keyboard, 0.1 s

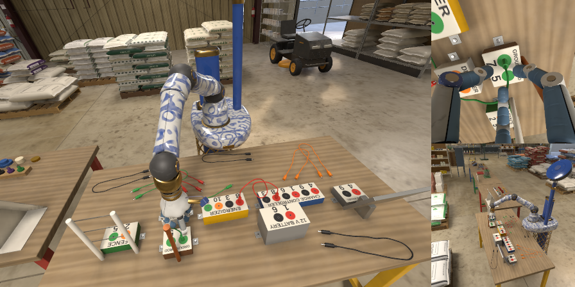R -148 588 353, 1 100 -5, -56 -3 -83, 34, tips 0 -25 146, 22 12 147, -22 13 147. Base. Camera 714, -3 60 80, 100 6 0

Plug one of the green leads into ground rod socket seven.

> d11 r1 w15 q5 x1
